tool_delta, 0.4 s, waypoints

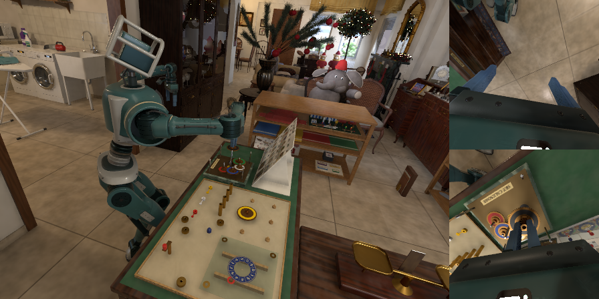R 98 573 1136, 0 100 0, 54 0 84, 13. L -307 472 1482, 0 100 -1, -53 0 84, 110. Base. Camera 714, 4 47 88, 100 -9 0

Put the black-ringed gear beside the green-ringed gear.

R501501524500500500488 L500500499500500500500 B499500500
